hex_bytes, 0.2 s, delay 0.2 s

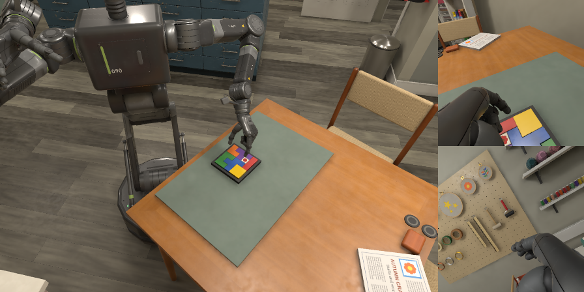R -391 355 543, 76 28 -59, -56 -18 -81, 96, tips 15 -12 123, 21 106 124, 4 106 125, -13 107 122, -28 104 102. L 76 905 803, -35 89 -31, -67 -1 74, 49, tips 15 -3 124, 15 -91 126, 6 -43 74, -10 -40 66, -22 -39 59. Base. Camera 1751, 0 74 67, 100 0 0

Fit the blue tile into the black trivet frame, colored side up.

8008008008008008000008008008008008008008008008008008008008008008007617C26E279D86F8A9711800800800800800800800800800800800800800800800800800800
